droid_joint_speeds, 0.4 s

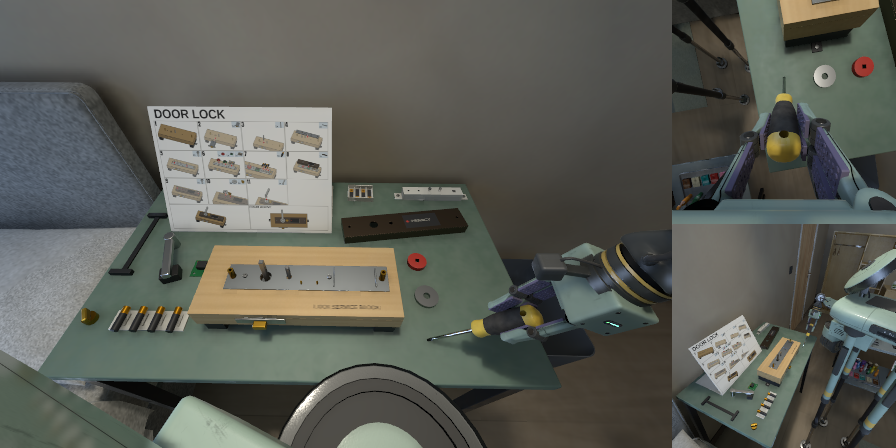R joints 105 94 -67 128 -54 100 -71, 476 -157 141, -5 31 -95, 98 18 0, 31. Torso joints 609. Base. Head 22 48. Camera 229 29 537, 62 25 -74, 37 -93 0

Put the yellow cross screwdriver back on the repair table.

[0.06, -0.04, -0.25, 0.01, -0.47, -0.04, -0.20, 0.99, -0.002, 0.000, 0.000, 0.000, 0.00, 0.00]
